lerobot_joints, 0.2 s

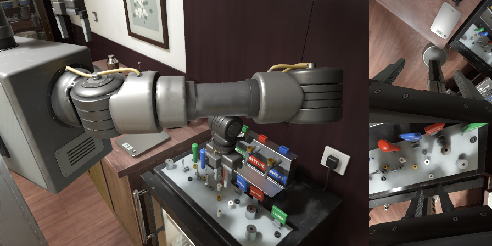R joints 96 65 -121 132 -69 -14 -4, 344 -392 175, 0 0 -100, -39 -92 0, 33. L joints 170 15 -144 121 -32 54 -173, 383 187 560, 0 0 -100, 0 -100 0, 110. Torso joints 938. Base. Camera -229 -616 766, 72 45 -53, 50 -86 -4
{"right_j1.pos": 96.3, "right_j2.pos": 64.7, "right_j3.pos": -121.1, "right_j4.pos": 131.6, "right_j5.pos": -68.5, "right_j6.pos": -14.5, "right_j7.pos": -4.0, "right_grip.pos": 30, "left_j1.pos": 169.8, "left_j2.pos": 14.8, "left_j3.pos": -144.5, "left_j4.pos": 121.4, "left_j5.pos": -31.9, "left_j6.pos": 54.5, "left_j7.pos": -172.6, "left_grip.pos": 100, "t1.pos": 937.6, "forward.pos": 0.0, "left.pos": 0.0, "turn_left.pos": 0.0}

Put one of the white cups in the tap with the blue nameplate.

{"right_j1.pos": 88.3, "right_j2.pos": 62.8, "right_j3.pos": -123.9, "right_j4.pos": 126.7, "right_j5.pos": -60.5, "right_j6.pos": -21.0, "right_j7.pos": -8.8, "right_grip.pos": 30, "left_j1.pos": 169.8, "left_j2.pos": 14.8, "left_j3.pos": -144.5, "left_j4.pos": 121.5, "left_j5.pos": -31.8, "left_j6.pos": 54.3, "left_j7.pos": -172.5, "left_grip.pos": 100, "t1.pos": 938.4, "forward.pos": 0.0, "left.pos": 0.0, "turn_left.pos": 0.0}
